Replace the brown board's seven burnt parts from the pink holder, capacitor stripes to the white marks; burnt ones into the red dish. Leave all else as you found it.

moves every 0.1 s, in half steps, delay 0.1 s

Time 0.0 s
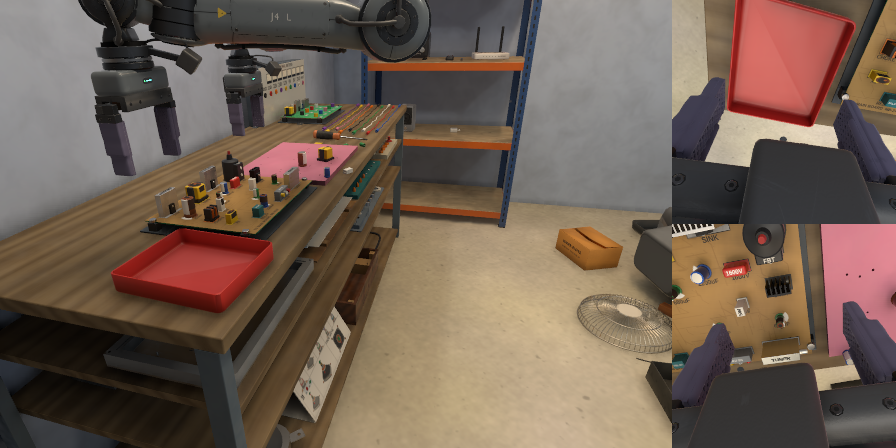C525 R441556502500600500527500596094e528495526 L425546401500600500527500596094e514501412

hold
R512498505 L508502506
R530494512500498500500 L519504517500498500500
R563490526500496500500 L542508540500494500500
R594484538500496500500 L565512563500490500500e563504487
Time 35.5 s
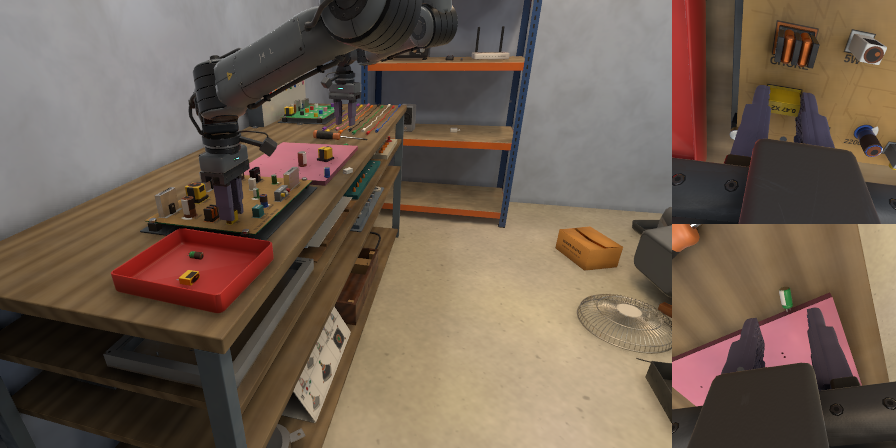C525 R500574600500600500587500450039e554501534 L442585439499600501529500596025e506495388

hold
hold
R500500500500500500494 L500498500
R502508499 L500482500
R501518498 L498466507500502500487
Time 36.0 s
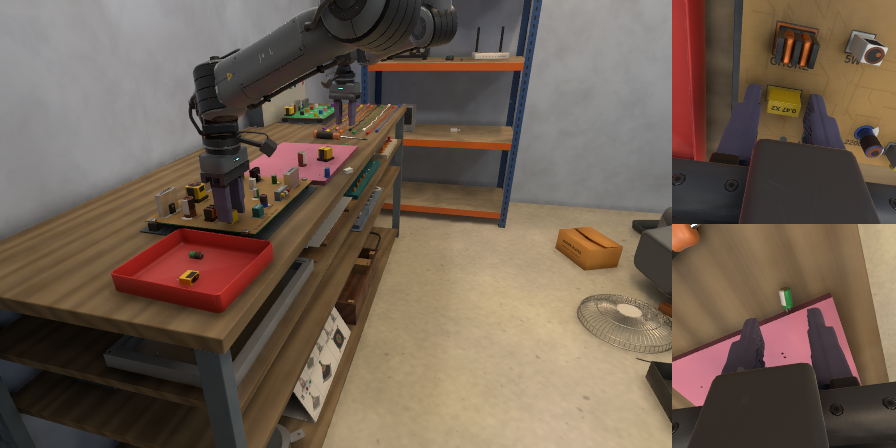C525 R500574600500600500587500450039e554501534 L442584439499600501529500596038e507495388

R499532498 L483462536500510500500
R500544500 L465464570499518498500
R499536504 L453478598498524499500
R501522502 L450494610498528499500
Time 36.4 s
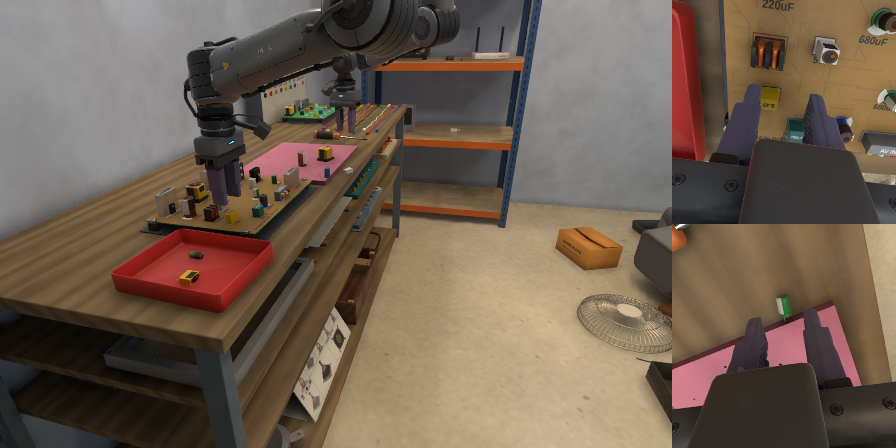C525 R501582600500600500587500450033e556501538 L437576449499600501538499592034e501499400

R499510498 L458508587499524498500
L472516556500516500500
L490514524500508500500
L497504505
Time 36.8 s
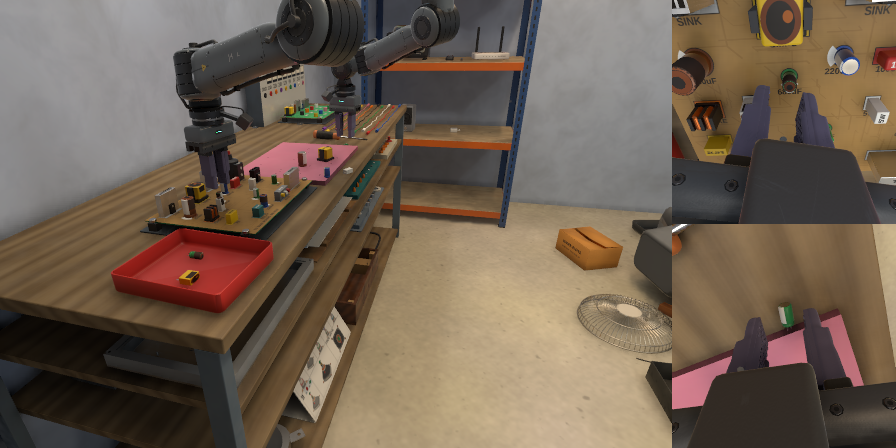C525 R500584600500600500587500450033e557501538 L428578466500600500552500585025e488501407

R500500500
hold
R500502500500500500492
R500508500 L500506500
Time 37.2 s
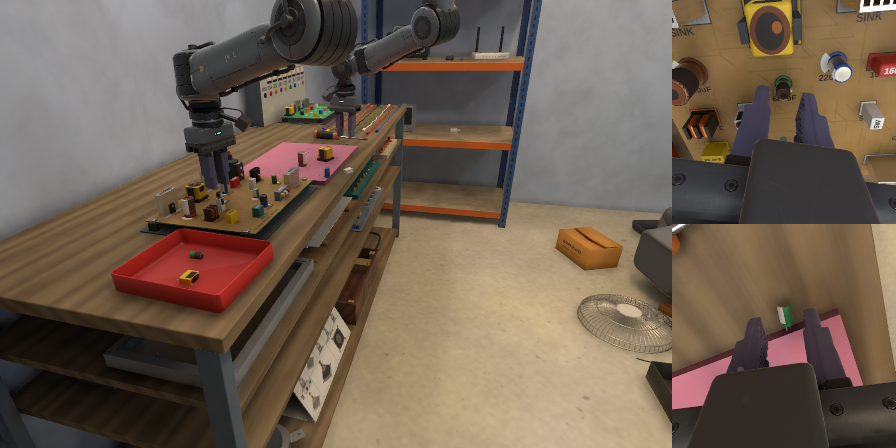C525 R500584600500600500587500450033e557501538 L428578466500600500552500585025e488501408

R500516500500498500500 L500514500
R498528501 L500526500
R499538498 L500534500
R500532500 L500528500
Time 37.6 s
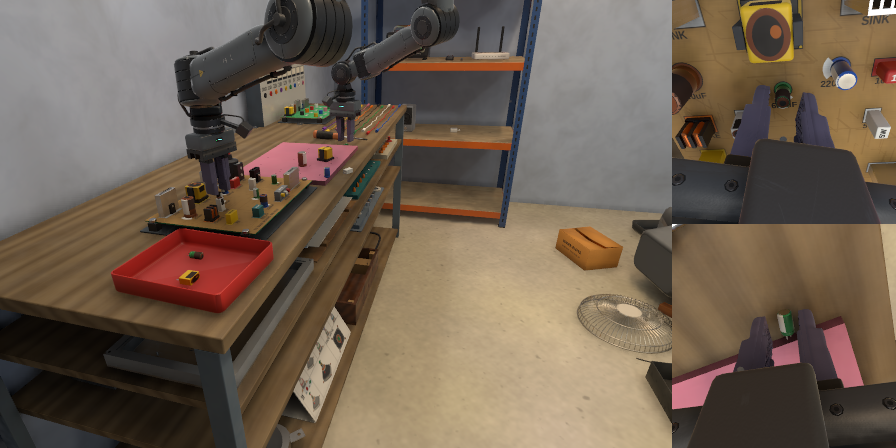C525 R500590600500600500587500451025e557500541 L428584466500600500552500585025e485500406

R500520500 L500518500
hold
R500502500 L500502500
R500500500500500500475 L500500500500500500475
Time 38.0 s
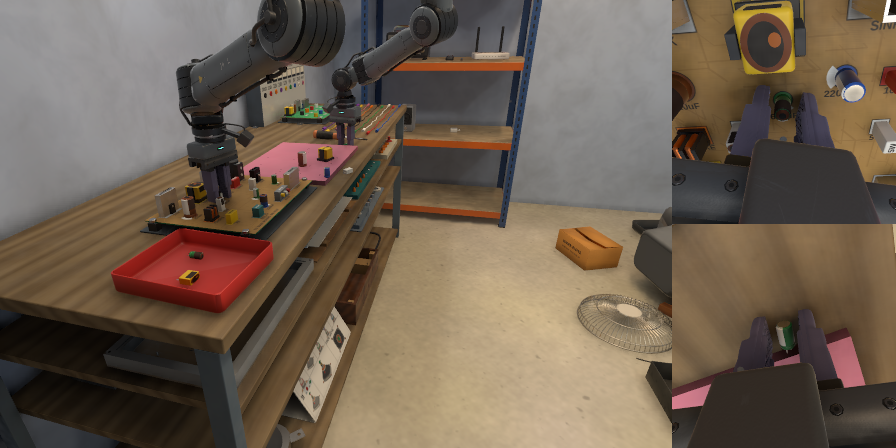C525 R500593600500600500587500451025e556500542 L428586466500600500552500585025e484500406

hold
R500500500
hold
hold
hold
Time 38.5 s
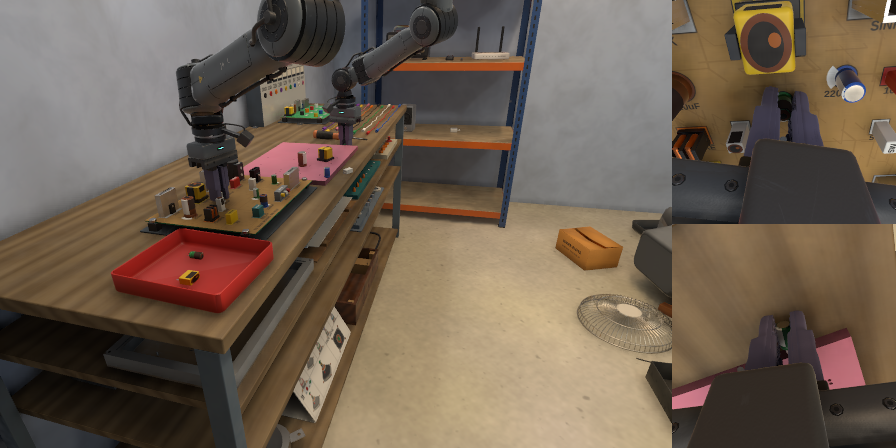C525 R500593600500600500587500451011e556500542 L428586466500600500552500585012e484500406

hold
R500496500 L500494500
R500492500 L500488500
R500486500 L500478500
R500480500 L500472500
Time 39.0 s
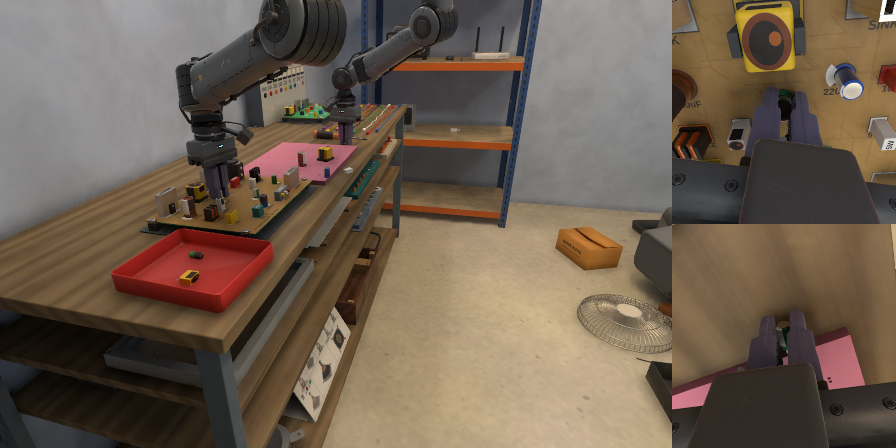C525 R500592600500600500587500451011e557500541 L428584466500600500552500585012e486501406

R500482500 L500476500
R500490500 L500486500
L500494500
L500498500
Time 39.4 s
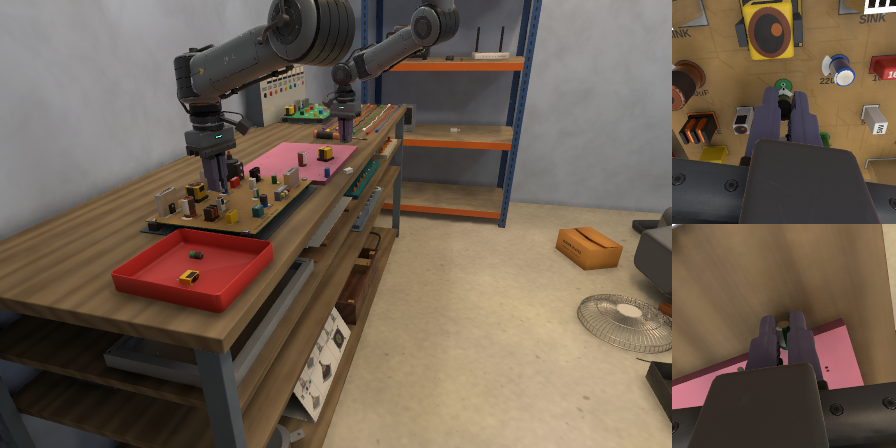C525 R500589600500600500587500451011e557500540 L428580466500600500552500585012e488501407

hold
hold
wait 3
R497496490 L497484480
R492494477 L494468456500498500500
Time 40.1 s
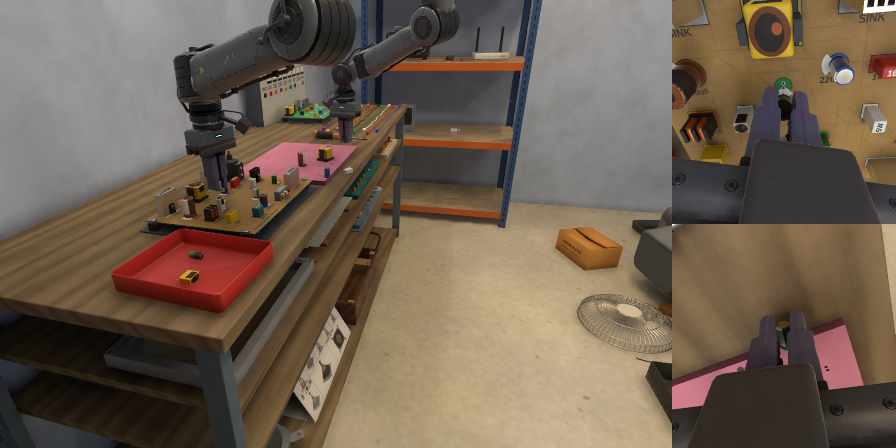C525 R500588599500600500587500451011e557500540 L428578465500600500552500585012e489501407

R486498456 L491476422500496500500
R483500445 L485490394500496500500e532496474
R486502456 L483496378500496500500
R494506477 L483500378500494500500
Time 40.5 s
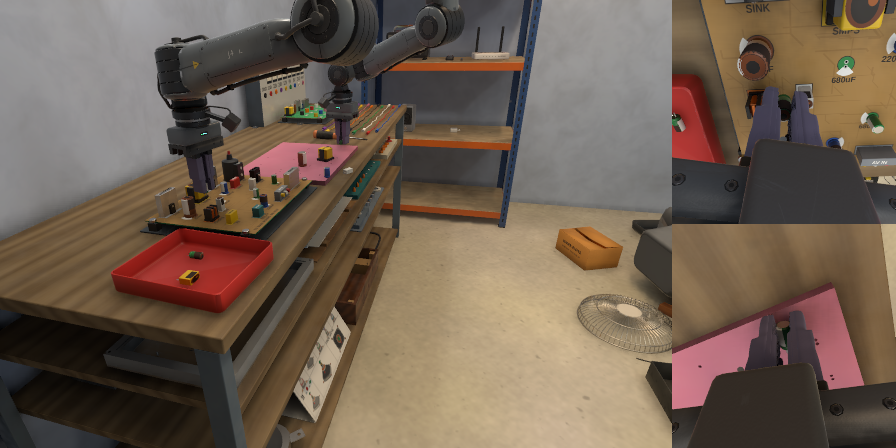C525 R497588589500600500587500451011e559501534 L425575443500600501550500587012e497500403

R498508494 L484502384500494500500
R499508498501500502514 L483500380498496501500
R498506499 L483502378498496501500
L484510384500494500500
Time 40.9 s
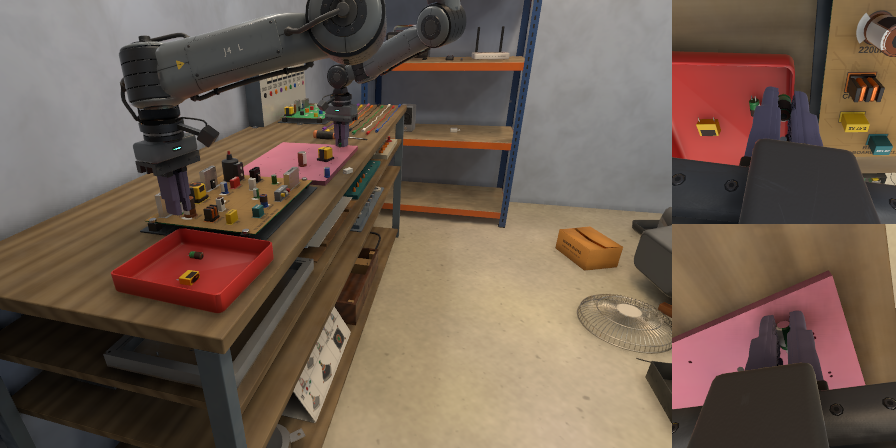C525 R497590588499600500587501451011e559501534 L422575416500600501546500589012e500499398

L487534410
L490554441498498501500
R501500502 L494554471
L500542492
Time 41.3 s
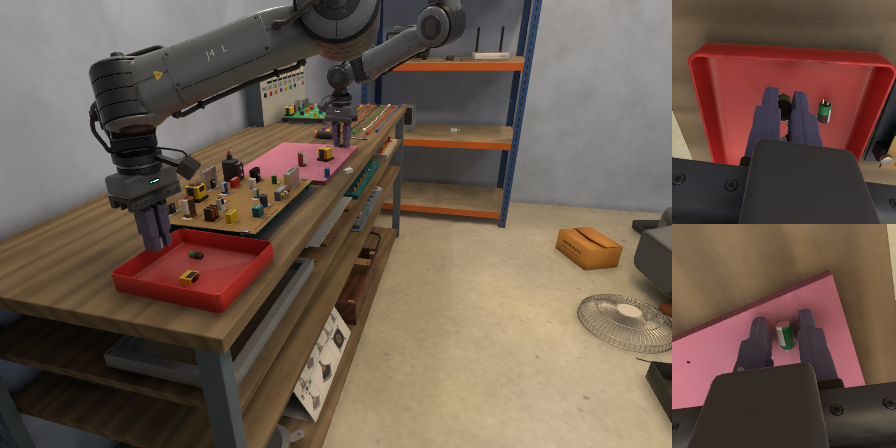C525 R497590588499600500587501451025e559501534 L420585401500600500544500590012e496496388

L501530502
R499500498 L501518502500500500515
R496500493 L500508500
R492500488
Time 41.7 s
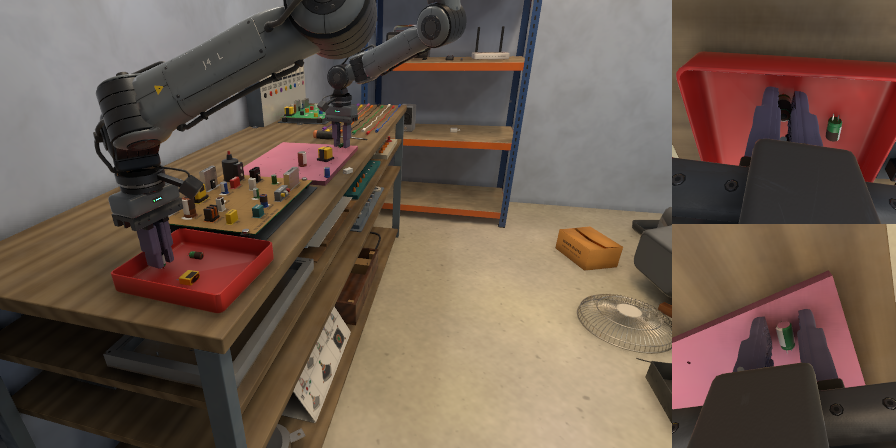C525 R496590588499600500587501451025e559501534 L420589401500600500544500590012e495496387

R491500484
R491500484
R492502486 L501498502
R495502489 L499490502
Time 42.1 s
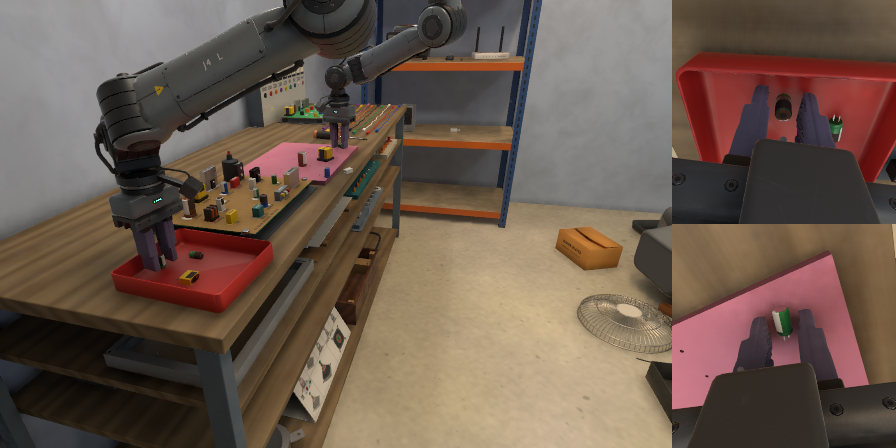C525 R495590585499600500587501451025e560501533 L420589401500600500544500590027e495496387

R496500495 L500466500
L500444500
L499446498
L500460500
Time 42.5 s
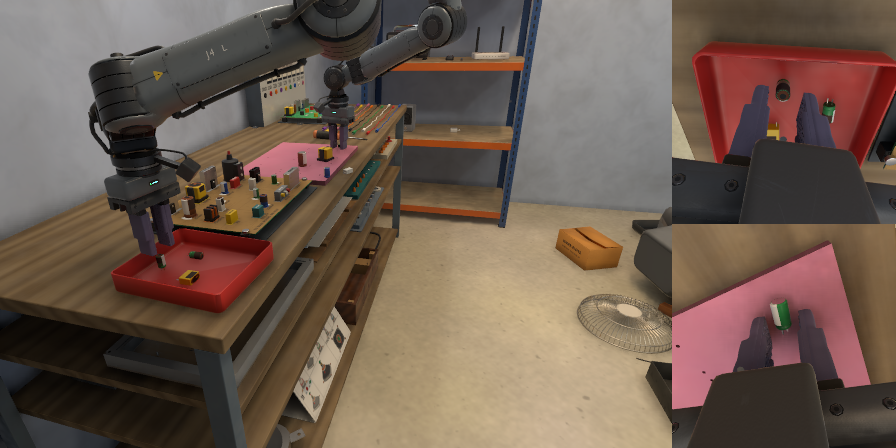C525 R494590584499600500587501451025e560501533 L420579402500600500544500590027e497497390

L500480500
hold
hold
R500500500500500500475
hold
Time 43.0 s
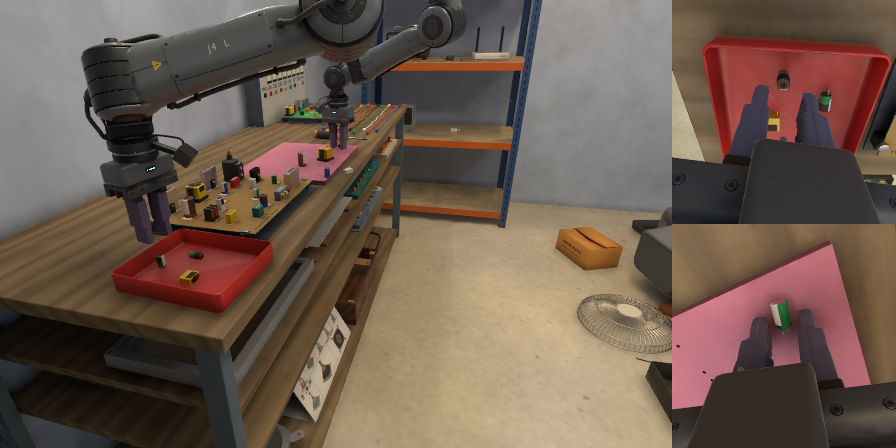C525 R494590584499600500587501451025e560501533 L420577401500600500544500590027e497498392

hold
hold
hold
hold
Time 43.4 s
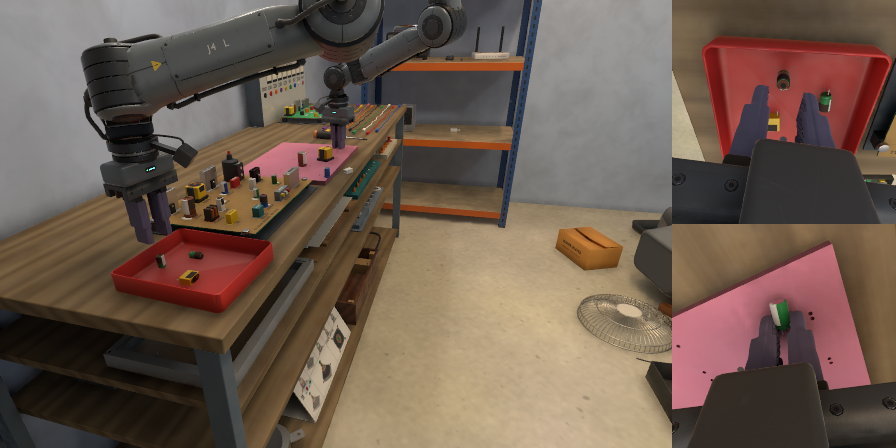C525 R494590584499600500587501451011e560501533 L420577402500600500544500590027e497498392

hold
R500496500
R500492500e501500504
R500486500
R500480500
R500482500
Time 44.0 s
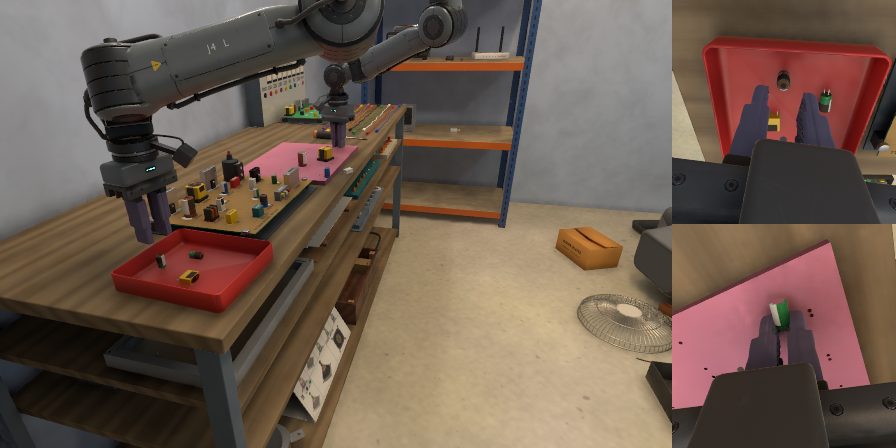C525 R494587584499600501587501451011e560501532 L420577402500600500544500590027e497498392

R500490500
hold
R500498500
hold
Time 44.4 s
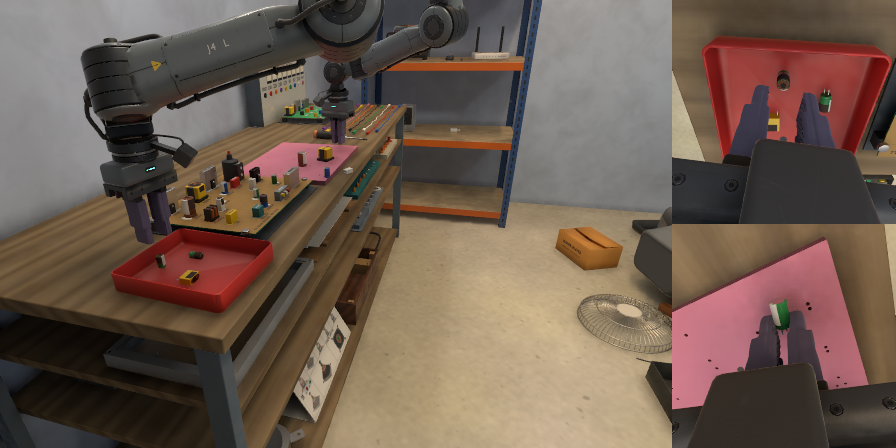C525 R494585584500600500587501451011e560501532 L420577402500600500544500590027e497498392

hold
R493486491497490505500
R484470480497478513500
R468444459499460525500
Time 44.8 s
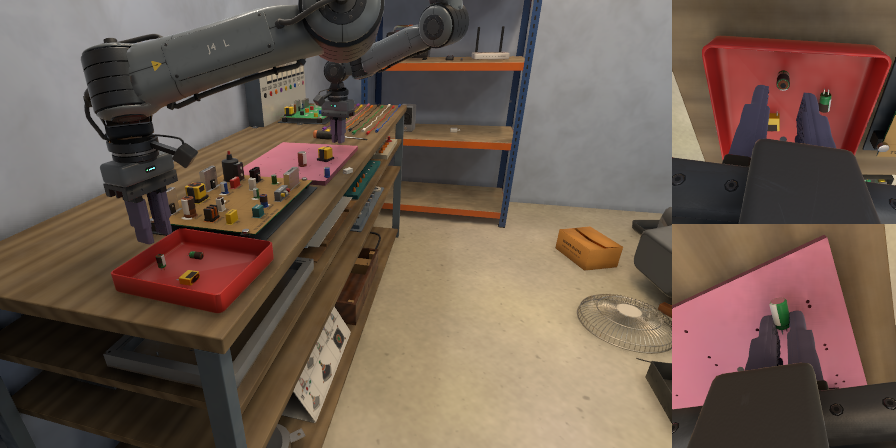C525 R493583583496600499590503456011e560501528 L420577402500600500544500590027e497498392

R457420443499444535500e485498425
R452410439503440541500e470496423
R452412439508438543500 L501496502
R452428439514438544500e508496469 L505484519503502503500
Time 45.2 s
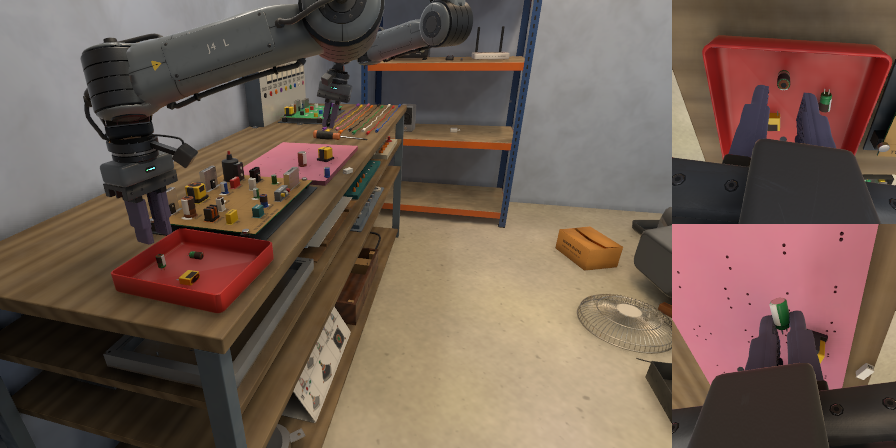C525 R484565570470595495595529495011e556500512 L420577402500600500544500590027e498497392

R451446437517442545500e548494493 L510466545506504507500
R454468438522444548500e556490486 L521442581510508514500
R449486437526444549500e549486476 L522416608512512522500e562502543
R451494437530448550500e541486474 L524406618514514527500e572492526
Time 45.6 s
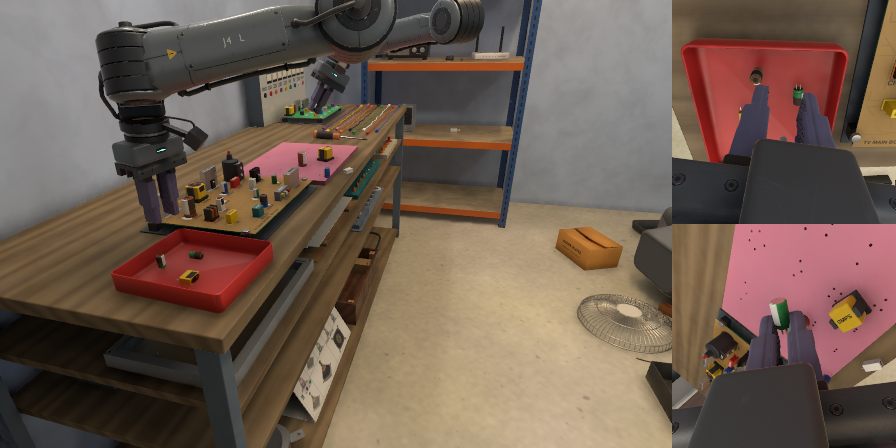C525 R473555557443581488572556541011e566498509 L423566415491599506549499587027e507499400

R451494437535454551500 L524402622515514531500
R453494436539458551500 L526404624516514527500
R455492436544460552500 L526408624512514522500
R454492440546466552500 L523432627511514516500
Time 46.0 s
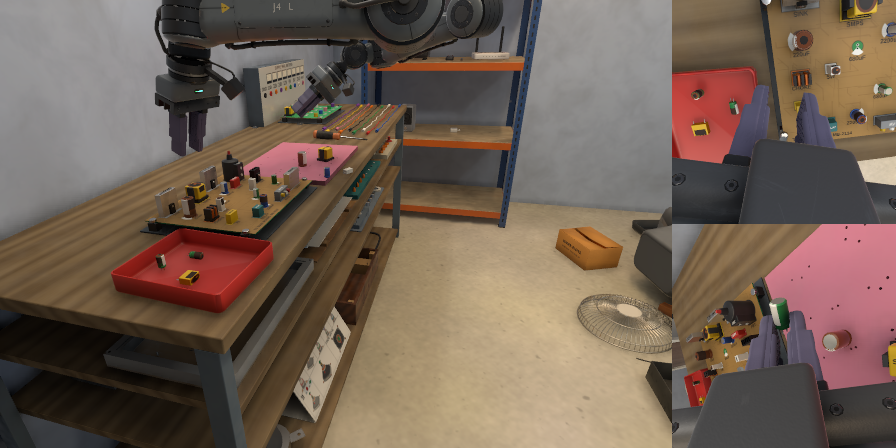C525 R463554542421559483527559576011e572495504 L428545442472594518557502582027e519495399

R454492438547470551500 L529462625509516510500
R456490438550474553500e494502500 L534486621508516506500
R456490440552480552500 L535498619504514501500
R458490439552484552500 L535504617502514493500
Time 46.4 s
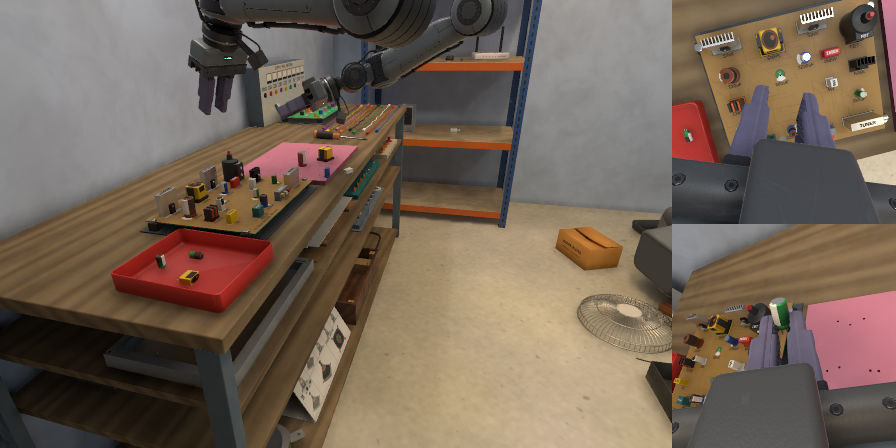C525 R453551528406530480490530595011e571496504 L434537469468591526566502575027e500494384

R461488442554488553500 L538504622501516487500
R464490446556494553500 L539502624503518487500
R464490444551498550500 L532500614504516491500
R471492456537502537500 L523500583503512495500
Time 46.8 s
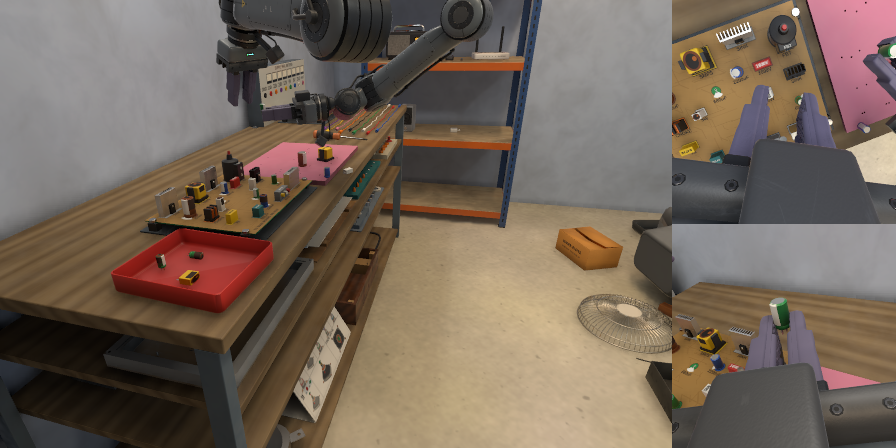C525 R445549515402498479480483596011e564499512 L442538496479593530575495566027e497501406

R485494475525504522500 L514500552
R496498487513502511500 L509502525500502500500
L502502508500502500500
L500500500
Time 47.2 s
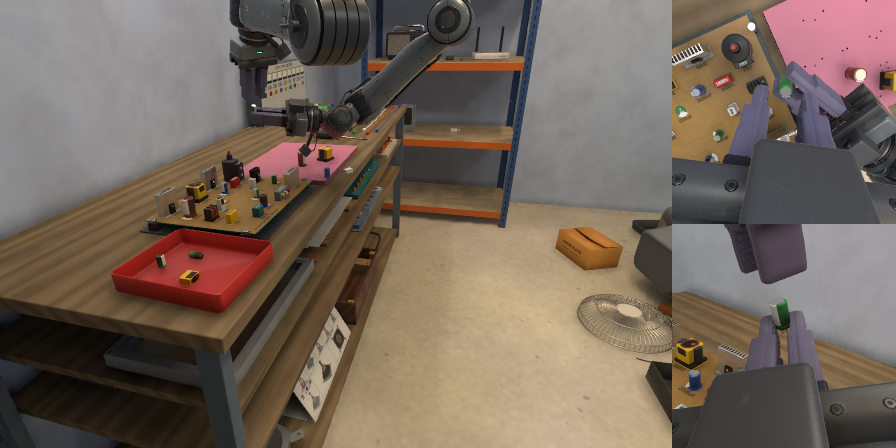C525 R441548510403486480486464592011e560500515 L445538507481593531577494563027e493501411

hold
hold
hold
L500506500
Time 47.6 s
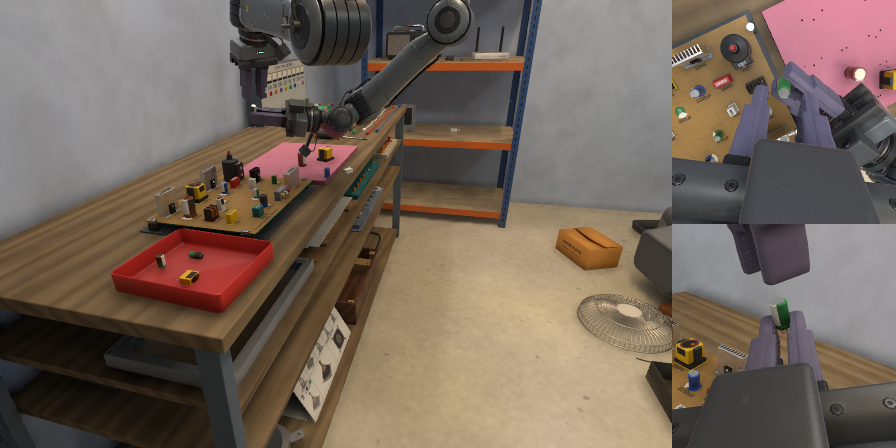C525 R441548510403486480486465592011e560500514 L445538507482593532578494563027e493501411

L501514502502500501500
L498524507
L493530510
L493526510
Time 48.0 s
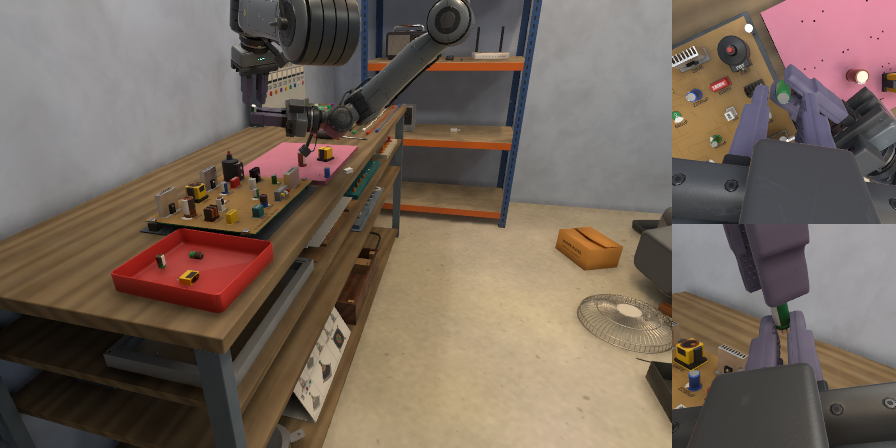C525 R441548510403486480486465592011e560500514 L444543508481593533578494563027e488501408

L498516507500500500474
L501506502
L500502500
hold
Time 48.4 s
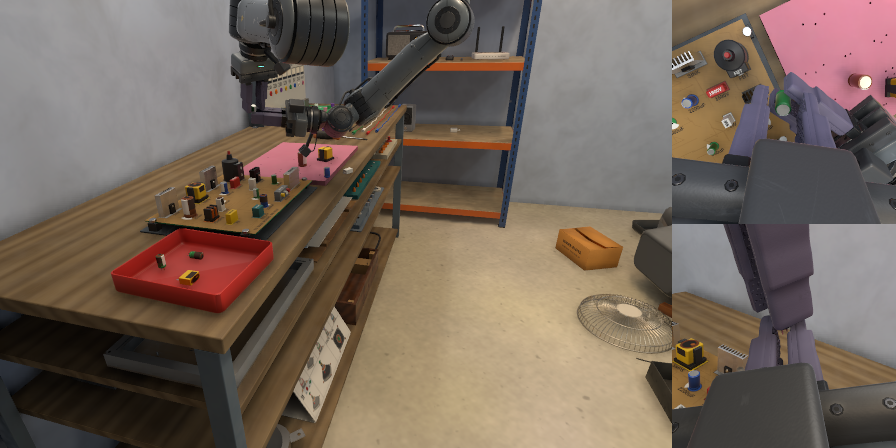C525 R441548510403486480486465592011e560500514 L444545509481593533578494563015e486501408

hold
hold
R500500500500500500514
hold
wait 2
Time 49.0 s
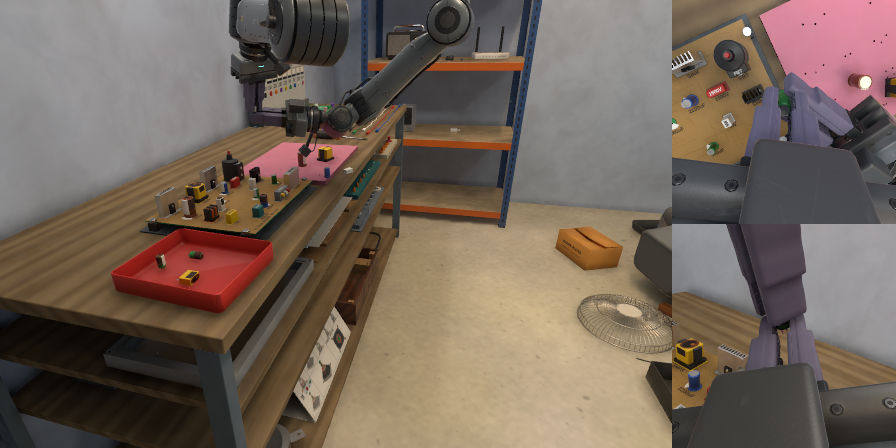C525 R441548510403486480486465592021e560500514 L444545509481593533578494563012e486501408

hold
R509502502 L502498499
R522502504 L501494498
R544506509 L503490495
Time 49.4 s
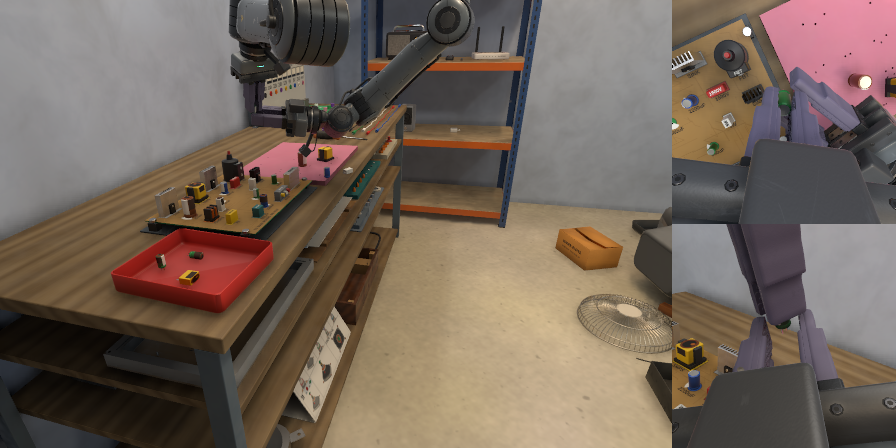C525 R443548510403486480486465592025e562500515 L444544509481593533578494563012e487501408

R557508511498498499500 L503486495
R558510515491498490500 L503490497
R550510517482498480500 L502496499
R540512518469500463500e546478450 L499498498
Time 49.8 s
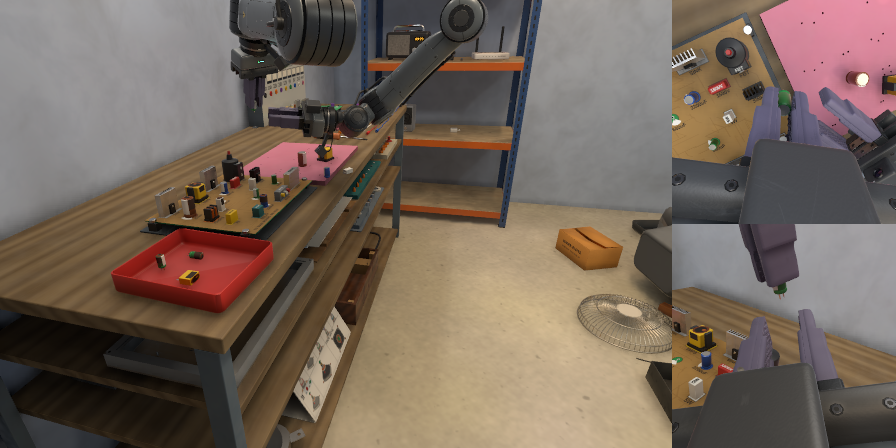C525 R454550513403491479483470594025e572497513 L444542508481593533578493563012e489501408

R533512520454502446500e539472433 L497500497
R531514521448506440500e531470433 L493510481497496497500
R532514524450512439500 L485524463492492492500
R532514524452520439500e521476457 L474546435486486487500
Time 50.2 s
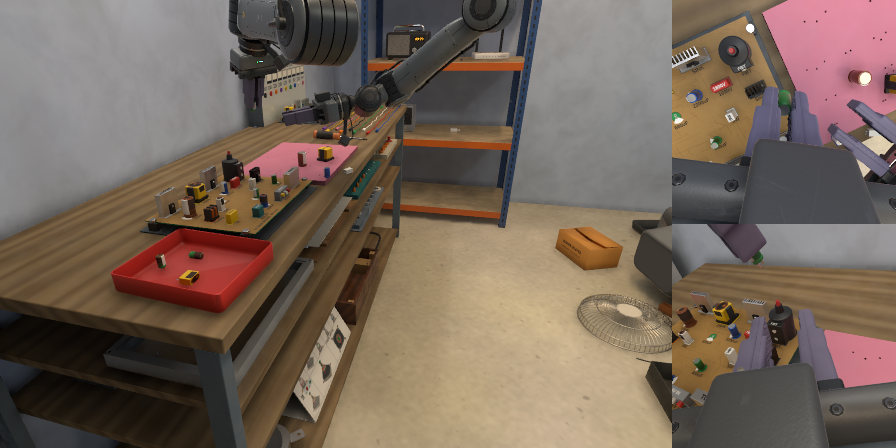C525 R462553518405524480482511598025e580491499 L443544505482594531576493564012e493501409

R534512524452526439500e522480475 L463564411481482484500
R534512524454530440500e524488495 L459572399479478483500
R534512524459536441500e512492497 L459574399479478483500
R536510523462542440500e504498499 L460576401477478486500
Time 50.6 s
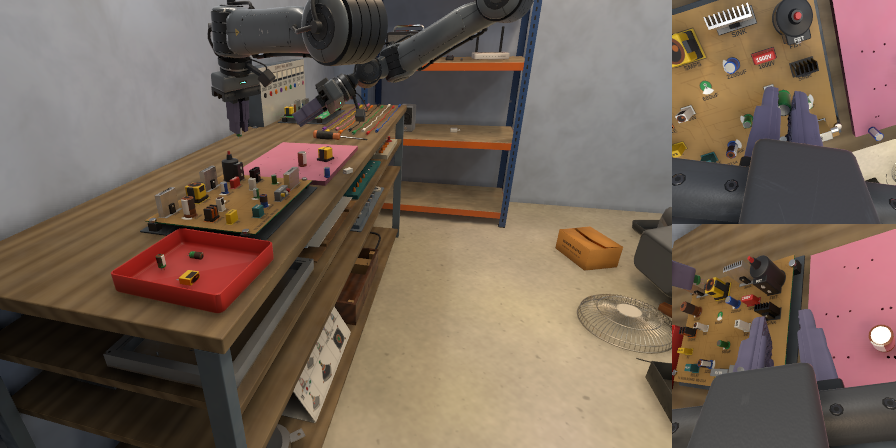C525 R470556524421559484516546588025e584488496 L436558485491598515565494576012e500501412

R537510523465546441500e497502503 L461574405478480487500
R538510525470548444500e491508507 L471566431485486490500
R539510527476552444500e479508498 L483556463490492494500
R539510529483556445500e478510504 L493540483496496499500
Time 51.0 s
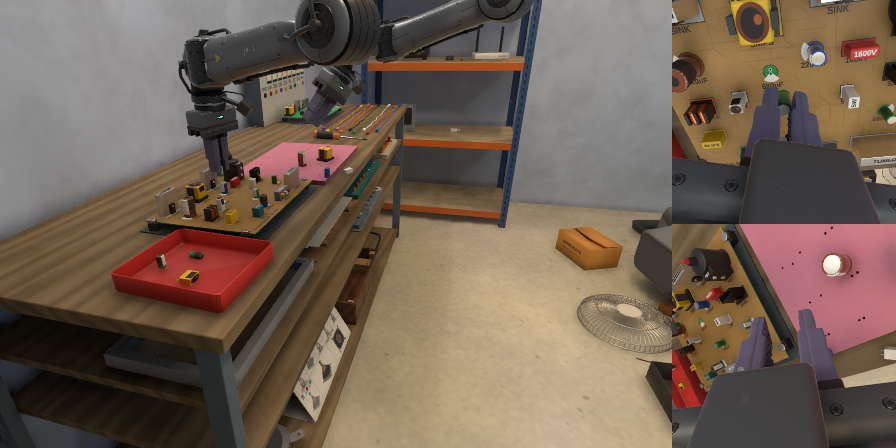C525 R478558529449585490565546560025e582489496 L429574467500600502554499584012e494501410

R539516522485558446500e491520544 L496524493
R539542520491560446500e501534601 L500520500
R540564526498558449500e490536621 L501518504
R533558520502546462500 L501512502
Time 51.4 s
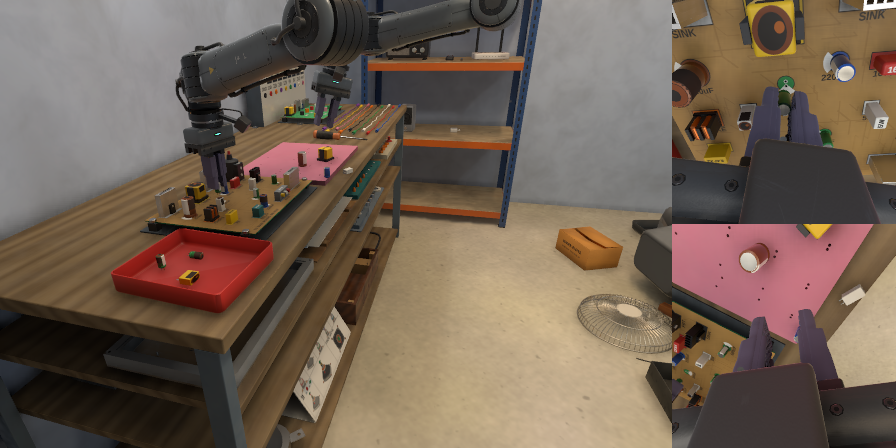C525 R487565535485599497597516519025e580495513 L428580466500600500554500584012e491501408

R520540513504530476500 L500508500
R512520505501514487500
hold
R500500500500500500500
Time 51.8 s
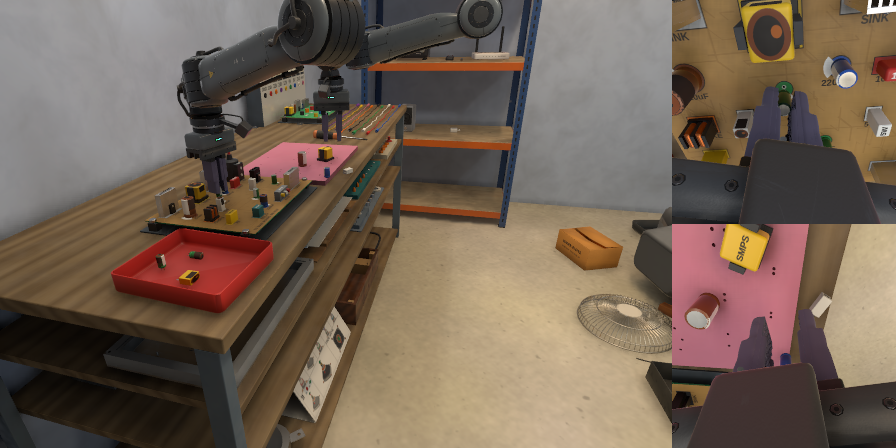C525 R491572537500600499600500500025e577497520 L428581466500600500554500584012e491501408

hold
hold
L500502500499498498500
L502506499
